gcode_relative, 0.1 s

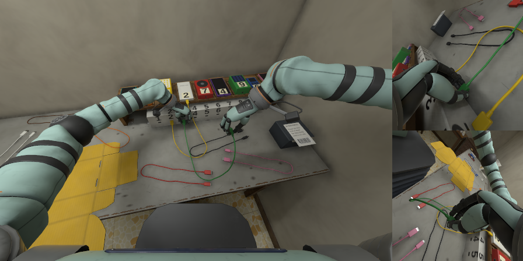R 372 -116 193, 0 0 -100, -11 99 0, 8, tips 13 27 105, 20 47 105, 6 48 105. L 539 57 43, 1 0 -100, 0 100 0, 11, tips 14 -25 105, 19 -50 105, 6 -49 106. Base. Head 0 48. Camera 121 -1 537, 59 0 -81, 0 -100 0

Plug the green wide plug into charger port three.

T1 G91 G1 X0.0 Y0.0 Z0.0 A0.0 B0.0 C0.0 S0.0
T2 G91 G1 X0.0 Y0.0 Z0.0 A0.0 B0.0 C0.0 S0.2
